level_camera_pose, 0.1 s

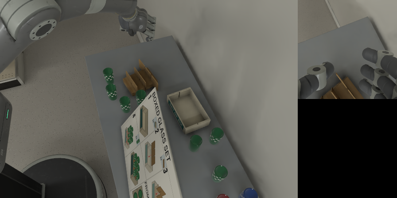R -47 736 823, 18 88 45, 98 -11 -18, 44, tips 0 -35 176, 30 33 178, 0 33 178, -30 33 178. Camera 964, -1 84 54, 100 2 0
R488684456518588545598489482044t500500500i500500500m500500500r500500500

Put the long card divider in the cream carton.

R489685455518588544598488484034t500509500i500491500m500491500r500491500
